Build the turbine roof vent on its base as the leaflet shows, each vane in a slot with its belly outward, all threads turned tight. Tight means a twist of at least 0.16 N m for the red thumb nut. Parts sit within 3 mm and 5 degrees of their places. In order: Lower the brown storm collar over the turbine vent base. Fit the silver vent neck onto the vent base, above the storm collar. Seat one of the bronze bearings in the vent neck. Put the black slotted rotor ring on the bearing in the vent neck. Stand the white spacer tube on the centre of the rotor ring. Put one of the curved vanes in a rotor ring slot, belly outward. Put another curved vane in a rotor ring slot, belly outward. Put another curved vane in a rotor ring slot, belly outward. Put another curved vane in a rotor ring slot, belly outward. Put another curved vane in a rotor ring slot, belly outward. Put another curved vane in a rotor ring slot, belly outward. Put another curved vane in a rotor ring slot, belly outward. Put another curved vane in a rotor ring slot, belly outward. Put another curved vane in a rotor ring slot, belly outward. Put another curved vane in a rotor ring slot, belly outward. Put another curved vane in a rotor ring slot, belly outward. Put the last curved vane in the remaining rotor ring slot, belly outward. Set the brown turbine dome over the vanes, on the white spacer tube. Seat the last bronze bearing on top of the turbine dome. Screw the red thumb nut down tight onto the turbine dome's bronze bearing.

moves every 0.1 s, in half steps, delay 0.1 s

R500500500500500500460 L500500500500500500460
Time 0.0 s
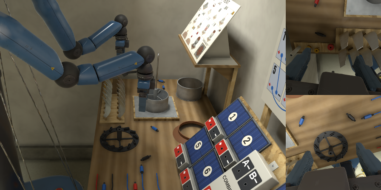C530 R505672521500600500490500400094e432623488 L472672644500600500491500400094e414639594

R492500493500500497460 L502500483500500497460
R485498484500500493460 L505498456500500493460
R475498469499500488500 L508498427498500491500
R463498457498500484460 L509498404498500487500
R456498451499500481460 L510498393498500484500
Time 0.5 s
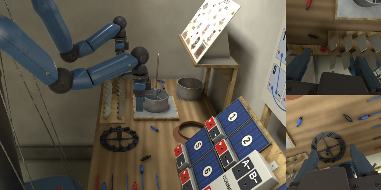C530 R500672515509600499491500400054e423631484 L474673629507600500491500400094e409642586

R453498447497500480460 L509496391498500484500
R455498449497500480460 L510498393496500485460
R456498451497500480500 L509500394496500485460
R456498451497500480500 L506498394498500484460
R456498448497500480500 L505498392498502484460
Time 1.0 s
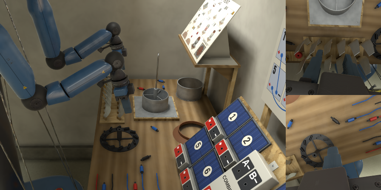C530 R487671501528596498491500400000e401642474 L476672599522598499491501400031e394646574

R453498447497500480500 L503498390496502485469
R453498447497500480500 L502496392495500484500
R456498451499500481500 L500496393497500482500
R457496452499500481500 L500498393498500484500
R465496459498502484500 L502498392496500485500
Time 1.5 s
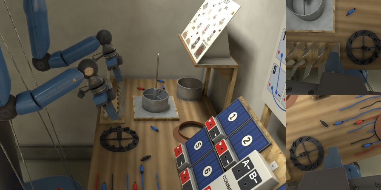C530 R475670487546589496491501400000e377646464 L476671569536593498491501400000e381646571

R476498471499502488500 L503496393496500485500
R486500485498500494500 L501498394498502484500
L500498393498502484500
R500500500 L501498404498500487500
R500500500500500500500 L503498423497500490500
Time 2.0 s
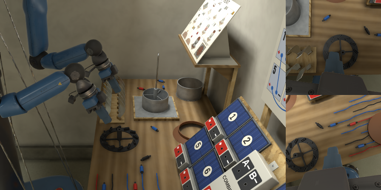C530 R471670483551586495490500400000e370646461 L476670541548587496491501400000e379646575

L501498452497500492500
L500498480
hold
R500500500
hold
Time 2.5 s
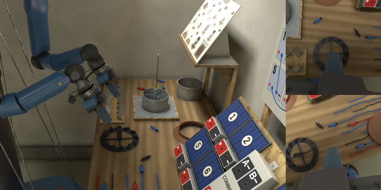C530 R471670483551586495490500400000e370646461 L476670535551586495491500400000e380646575

B502500501
B508502505
B516504510
B523506515
B529507519
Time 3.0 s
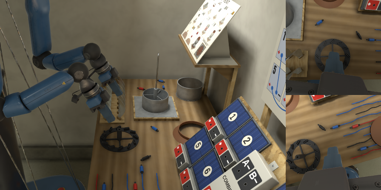C530 R478670486552586497493500400000e378646462 L481669539552585497494500400000e385646576

L507504502 B533508521
B535508523
B536509524
B536509523
B533508521
